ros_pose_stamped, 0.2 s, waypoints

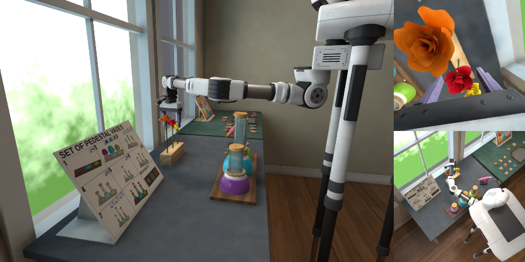R 881 13 974, 1 -4 -100, 100 -2 1, 78. Base. Camera 239 1038 1255, 42 -87 -26, -90 -43 0
pose: {position: {x: 0.8814, y: 0.0126, z: 0.9737}, orientation: {x: 0.715, y: 0.699, z: -0.011, w: 0.015}}
gripper: {position: 0.0783}
base: {forward: 0.0000, left: 0.0000, turn_left: 0.000}

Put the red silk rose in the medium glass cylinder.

pose: {position: {x: 0.8815, y: 0.0125, z: 0.9738}, orientation: {x: 0.714, y: 0.699, z: -0.011, w: 0.016}}
gripper: {position: 0.0383}
